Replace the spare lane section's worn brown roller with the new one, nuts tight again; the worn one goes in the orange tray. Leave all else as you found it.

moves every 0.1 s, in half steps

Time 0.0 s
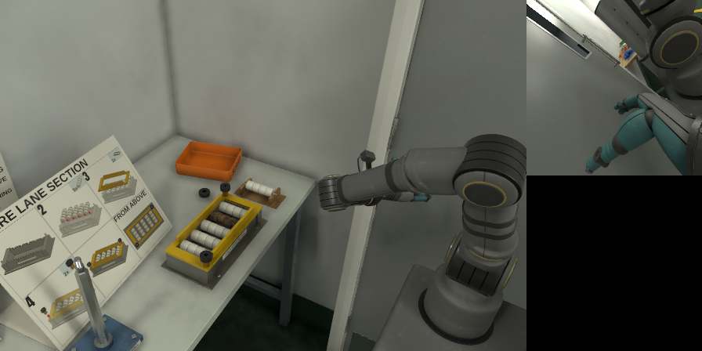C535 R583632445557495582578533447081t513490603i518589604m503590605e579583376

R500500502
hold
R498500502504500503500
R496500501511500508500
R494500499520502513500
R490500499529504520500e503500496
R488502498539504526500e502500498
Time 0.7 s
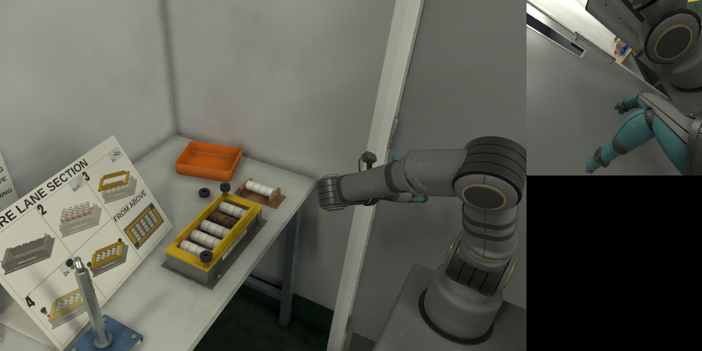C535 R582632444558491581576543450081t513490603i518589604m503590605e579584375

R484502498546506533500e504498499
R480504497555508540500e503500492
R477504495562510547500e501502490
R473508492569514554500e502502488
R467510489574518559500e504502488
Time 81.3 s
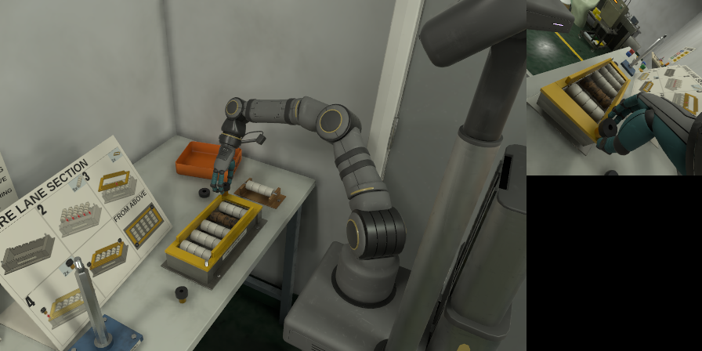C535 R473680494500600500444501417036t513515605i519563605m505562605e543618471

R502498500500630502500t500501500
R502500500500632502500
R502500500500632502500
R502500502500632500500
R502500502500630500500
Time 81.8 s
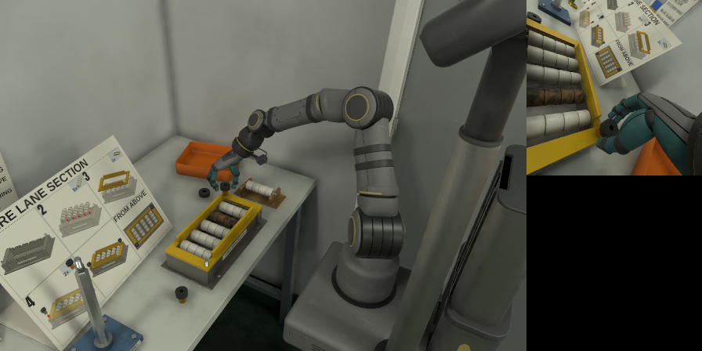C535 R473680494501600500400501497035t513516605i519563605m506563605e554599456

R502500502500618500500
R502500500500604500500
R500498500502590500500
R498496500502584500500
R496496499502580500500e451488432
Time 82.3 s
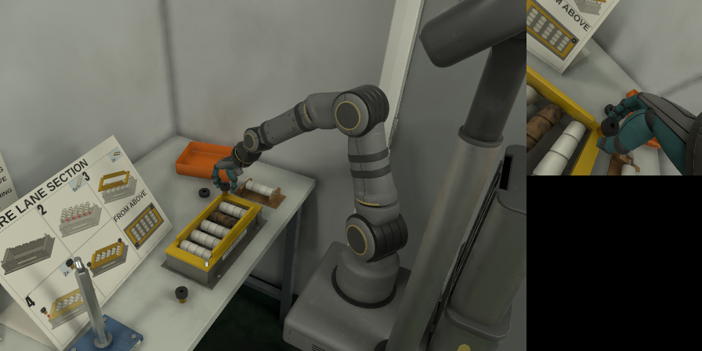C535 R474680494500600499423501564035t513516605i519563605m506563605e545590437

R496494499502578500500
R498496502502584500500
R499496504502598498500
R499496506502614498500
R499496506505624497500
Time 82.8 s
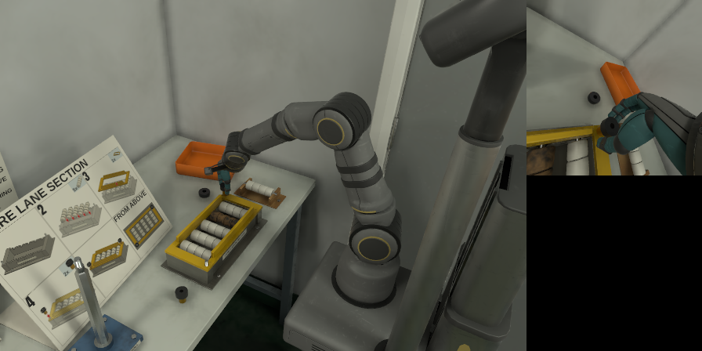C535 R474680494499600498481502598035t513516605i519563605m506563605e534591427

R497496504505630497500
R498498502503630496500
R498498500503632496500
R500500500501632496500
R498500498500632498500
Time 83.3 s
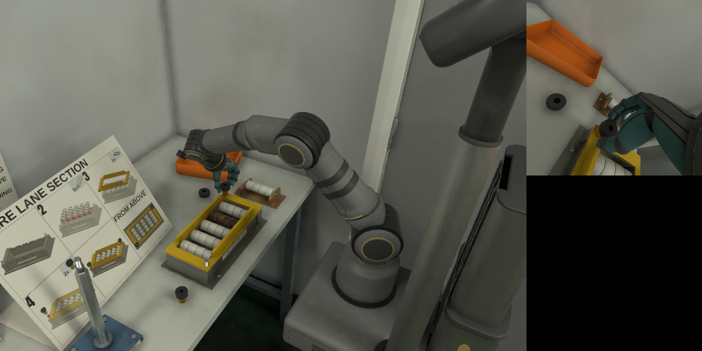C535 R474680494499600500568501573035t513516605i519563605m506563605e517602427

R500500498500630498500
R500500498498624498500
R500500498498608498500
R500502500498582500500
R500500500498548500500
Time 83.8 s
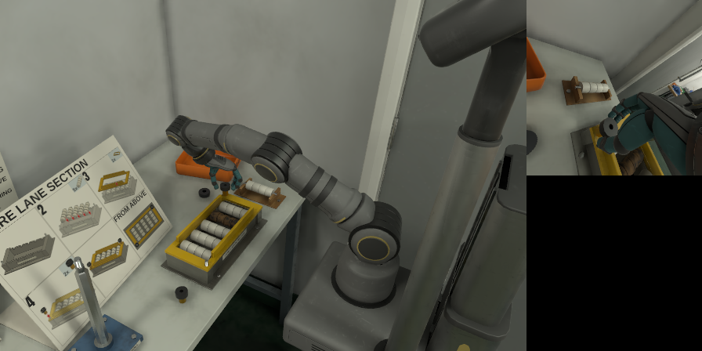C535 R473680494499600501600501503035t513516605i519563605m506563605e506619438

hold
hold
hold
R502500502500498500500t500503500i501498500m500498500
R502500502500494500500t500506500i501495500m500495500
R502500502500484500500i500495500
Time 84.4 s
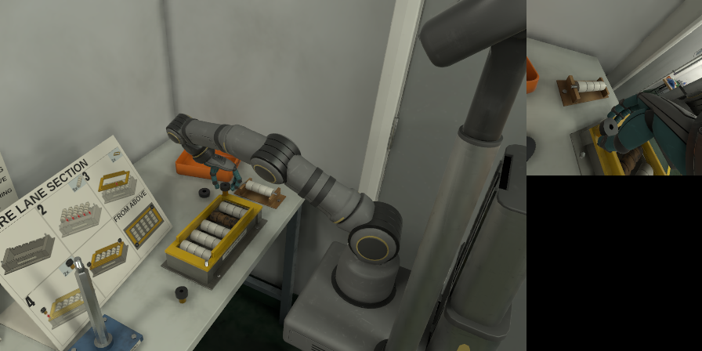C535 R473680494500600500600500499029t513519605i520560606m505560605e505621440

R500500500500472500500t500505500i500494500m500495500
R500498500500452500500t500500499i500494500m500495500
R500498500500432500500i500499500m500497500
R500498500500406500500t500508498i499496499m500497499
R500498500500388500500t501516496i499493497m500495497
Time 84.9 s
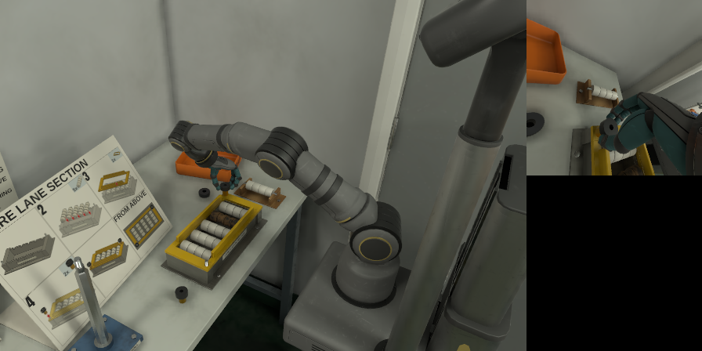C535 R474680494500600499591501542024t513521604i520557606m505557606e508613433

R500498500502374500500t501521494i499490497m500492496
R500498500502370500500
R500498502502368500500
R500498502500368500500
R500498500500368500500t503519495
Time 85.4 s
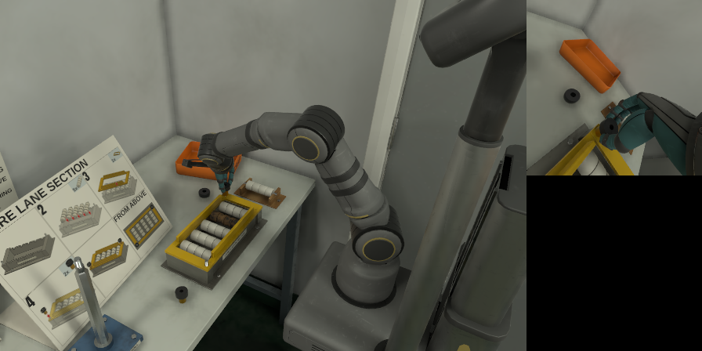C535 R474680494500600500520500598022t512522604i521556605m506556605e523597425

R500498500500372500500
R500498500500382502500
R500500500500394502500
R500500500500404502500
R498500502500412500500
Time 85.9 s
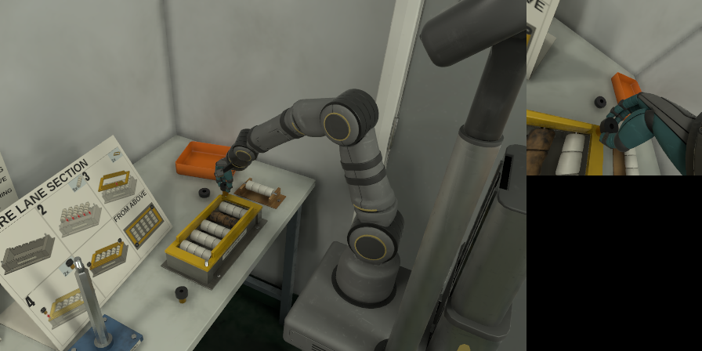C535 R474680494500600499443501582022t513523604i521557605m506557605e538590429

R500500502500418500500
R498500502500422500500
R498500500500416500500
R498500500500404502500
R498498500497390504500
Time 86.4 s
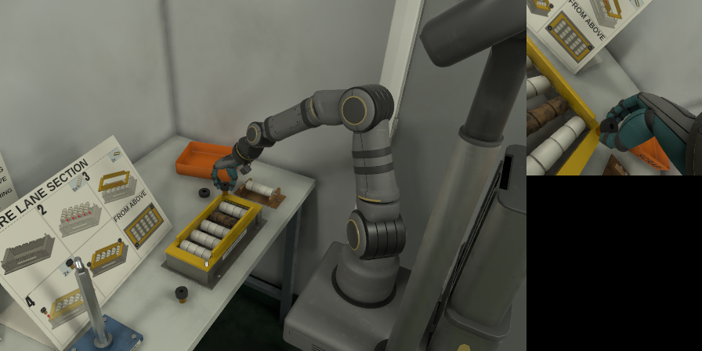C535 R474680494502600501406501534022t513523604i521557605m506557605e549592443

R498498500497378504500e545558607
R498498500497372504500
R498498500498368502500
R498498500498368502500
R498498500498368500500
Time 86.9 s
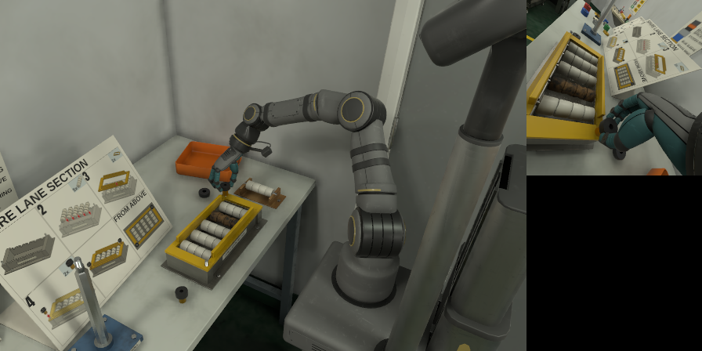C535 R474680494500600500416500446022t514522605i521557605m506556605e554606464

R498498498500368500500
R500500498500368498500
R500500498500376498500
R500500498498392498500
R502500498498420498500
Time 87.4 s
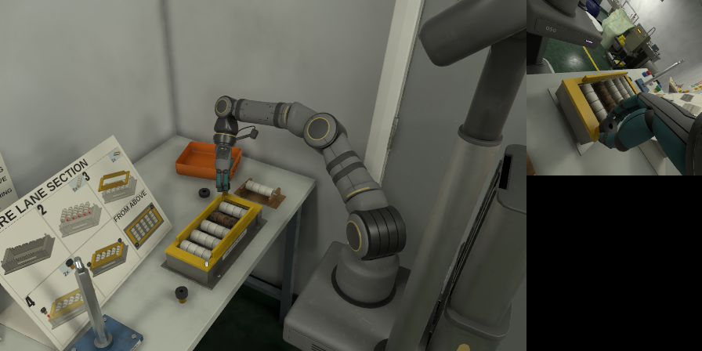C535 R473680494499600500487500401022t514522605i521557605m506556605e536624472

R502500498500452498500
hold
R502498498500494498500
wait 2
R502498498500502498500t501515496i498491498m499494499
R502498498500506498500t500506498i499497499m500498499
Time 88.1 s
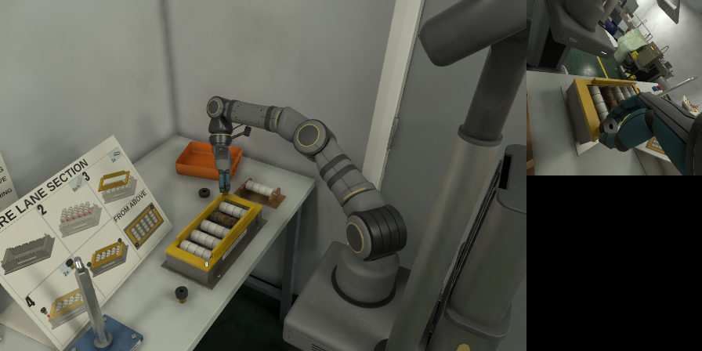C535 R473680494499600500502500400022t514522605i521557605m505556605e531628471

R502500498500516498500t500499500i500501500m500501500
R500500500500528498500
R500500500500548500500t501499500i500502500m500502500
R500500500500568500500t501498500i500503500m500502500
R502498500500594500500t501495500i500505500m500505500
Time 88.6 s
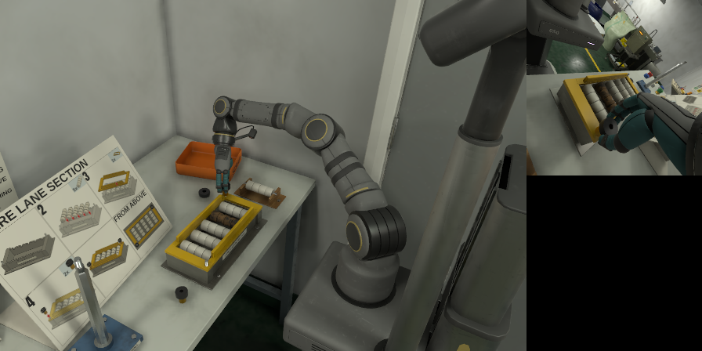C535 R473680494500600500478500402027t513519605i520559605m505558605e537624472

R502498500500614500500t501495500
R502498500500628500500t500497500
R500498500498632502500t499499500
R500498500498632502500
R502500500500632502500
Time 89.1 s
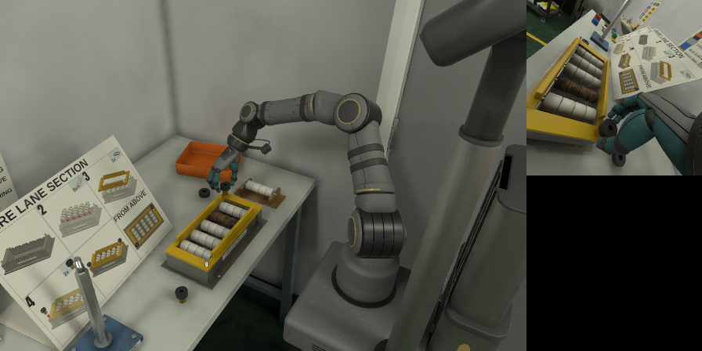C535 R473679494500600500408500462035t513515605i521563606m505563605e554602460

R502500500500632500500
R502502500500630500500
R502500500500618500500
R502500500502602500500
R500498502502590500500
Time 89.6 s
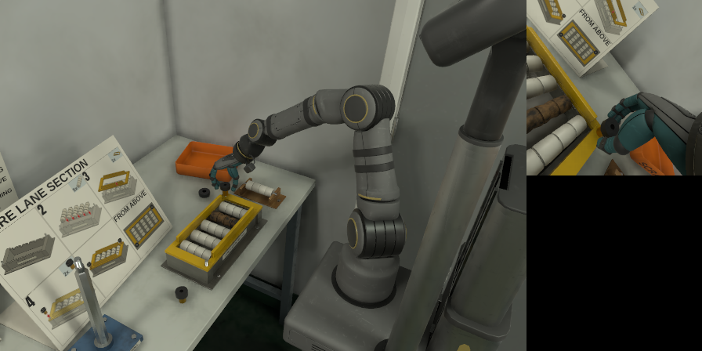C535 R474680494501600499408501539035t513515605i521563606m505563605e550592444

R498496502502582500500e448482426
R498496500502578500500
R498496500502576500500
R498496500500582500500
R497496504502598498500
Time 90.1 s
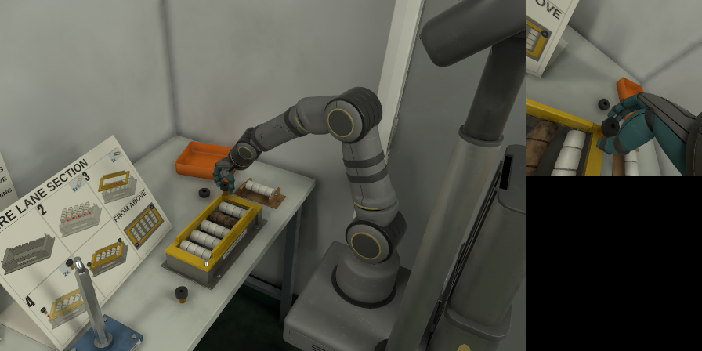C535 R474680493499600498449501586035t513515605i521563606m505563605e537590428

R499496506502614498500e434520464
R499496506505626497500
R499496506505630497500
R500496502503632496500
R500498500503632496500
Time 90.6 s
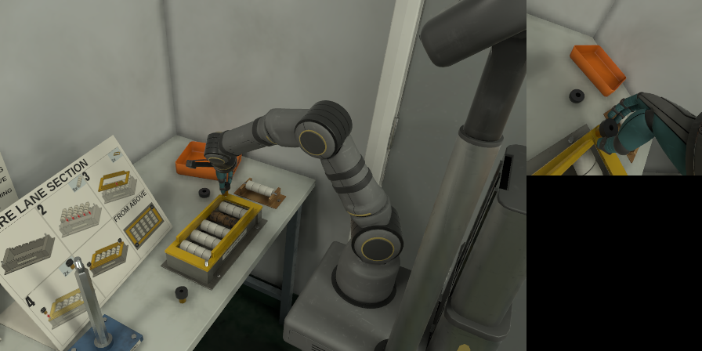C535 R474680494499600499527501596035t513515605i521563606m505563605e524596425

R500500498500632498500
R500500498500632498500
R500500500500630498500
R498502500498624498500
R498502500498608498500
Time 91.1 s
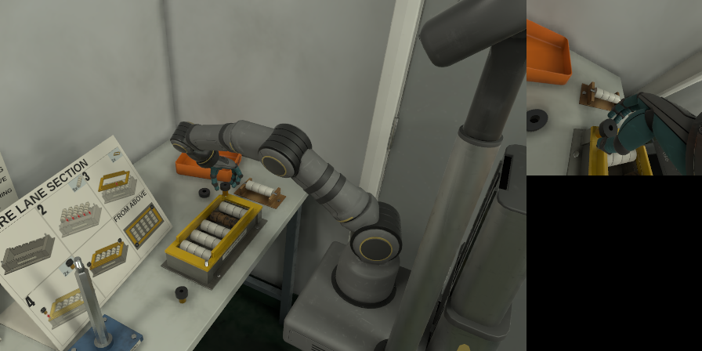C535 R474679494499600501594501534035t513515605i521563606m505563605e508613433

R500502500498582498500
R502500500498548498500
R502500500498522500500
hold
hold
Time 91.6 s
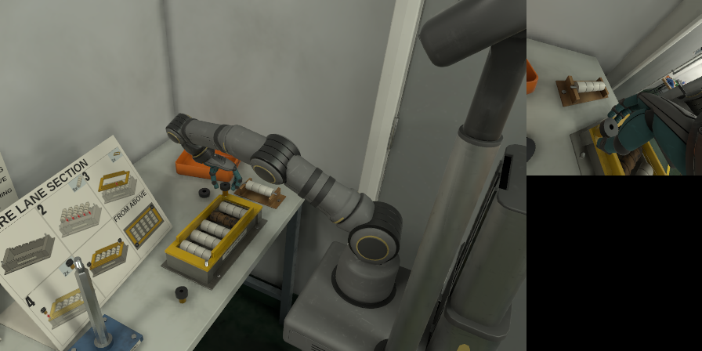C535 R473680494500600500600500497035t513515605i521563606m505563605e505622441

hold
R500498500500498500500t500505500i499495500m500496500
R500498500500494500500t500506500i499494500
R500498500500484500500t500506500i500494500m500496500
R502498500500472500500t500505500i500494500m500496500
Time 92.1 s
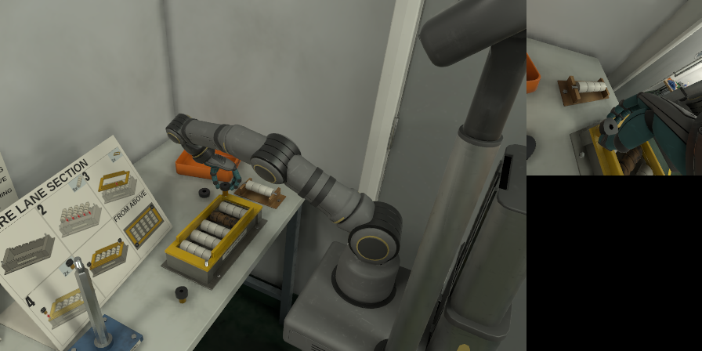C535 R473680494500600500600500502026t513520605i520558606m505559605e505621440

R502500500500452500500t500502500i500499500m500496501
R500498500500432500500i500498499m500501500
R500498502500406500500t500509498i499495499m500498499
R500498502500386500500t501516495i499491497m500495497
R500498500500374500500t501520494i499489497m500491497
